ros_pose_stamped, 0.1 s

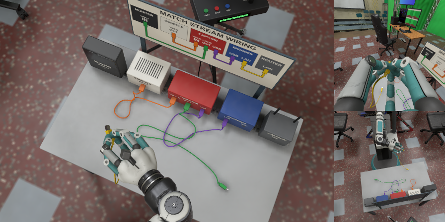R 509 169 532, 38 87 -30, 49 -47 -73, 9, tips 0 -12 141, 8 -4 139, 7 8 140, -5 14 142, -12 -9 143. Base. Camera 386 -43 1403, 27 13 -95, 43 -90 0
pose: {position: {x: 0.5089, y: 0.1691, z: 0.5322}, orientation: {x: -0.798, y: -0.113, z: -0.312, w: 0.503}}
gripper: {position: 0.0090}
thumb: {thumb_x: 0.0000, thumb_y: -0.0125, thumb_z: 0.1410}
index: {index_x: 0.0083, index_y: -0.0035, index_z: 0.1392}
middle: {middle_x: 0.0066, middle_y: 0.0082, middle_z: 0.1401}
ring: {ring_x: -0.0046, ring_y: 0.0139, ring_z: 0.1420}
little: {little_x: -0.0119, little_y: -0.0087, little_z: 0.1425}
base: {forward: 0.0000, left: 0.0000, turn_left: 0.000}

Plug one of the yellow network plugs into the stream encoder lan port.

pose: {position: {x: 0.5295, y: 0.1180, z: 0.5273}, orientation: {x: -0.811, y: -0.034, z: -0.296, w: 0.503}}
gripper: {position: 0.0000}
thumb: {thumb_x: 0.0000, thumb_y: -0.0075, thumb_z: 0.1379}
index: {index_x: 0.0027, index_y: -0.0007, index_z: 0.1354}
middle: {middle_x: 0.0005, middle_y: 0.0012, middle_z: 0.1341}
ring: {ring_x: -0.0007, ring_y: -0.0001, ring_z: 0.1339}
little: {little_x: 0.0000, little_y: 0.0012, little_z: 0.1343}
base: {forward: 0.0000, left: 0.0001, turn_left: 0.000}
